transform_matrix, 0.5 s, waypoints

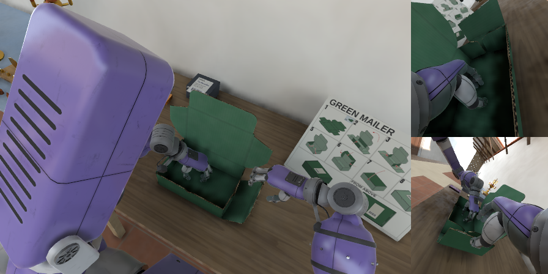R 473 -235 164, 6 37 -93, 16 91 37, 51, tips 15 14 124, 24 80 125, 6 80 125, -10 40 66. L 488 -16 17, 0 0 -100, -50 87 0, 34, tips 16 -21 124, 24 -70 125, 6 -71 125, -10 -40 65. Base. Camera 88 -220 788, 58 26 -77, 48 -88 6
right matrix: -0.984 0.163 0.065 0.473 0.176 0.914 0.365 -0.235 0.000 0.371 -0.929 0.164; gripper: 0.051; thumb: 0.015 0.014 0.124; index: 0.024 0.080 0.125; middle: 0.006 0.080 0.125; ring: -0.010 0.040 0.066
left matrix: -0.868 -0.496 0.003 0.488 -0.496 0.868 0.001 -0.016 -0.003 0.000 -1.000 0.017; gripper: 0.034; thumb: 0.016 -0.021 0.124; index: 0.024 -0.070 0.125; middle: 0.006 -0.071 0.125; ring: -0.010 -0.040 0.065
base: 0.000 0.000 0.000

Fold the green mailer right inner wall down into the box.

right matrix: -0.985 0.117 0.131 0.472 0.175 0.647 0.742 -0.279 0.002 0.754 -0.657 0.096; gripper: 0.052; index: 0.024 0.081 0.125
left matrix: -0.869 -0.495 0.002 0.487 -0.495 0.869 -0.004 -0.015 0.000 -0.005 -1.000 0.006; thumb: 0.016 -0.023 0.124; index: 0.024 -0.072 0.125; middle: 0.006 -0.072 0.125
base: 0.001 0.000 0.000
